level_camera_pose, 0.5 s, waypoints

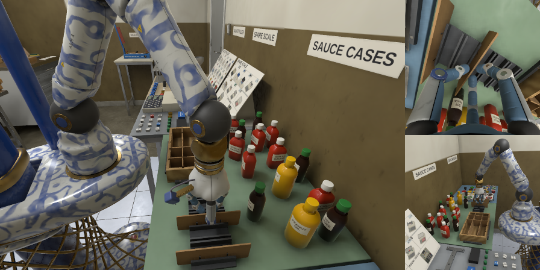R 14 400 286, 0 100 0, -10 0 99, 16, tips 0 -16 146, 14 8 147, -14 8 146. Base. Camera 465, 0 53 85, 100 0 0
R504600321500600500490500599016t500500500i500500500m500500500 B500500500

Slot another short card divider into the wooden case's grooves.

R504600322500600500490500599000t500507500i492495500m507496500
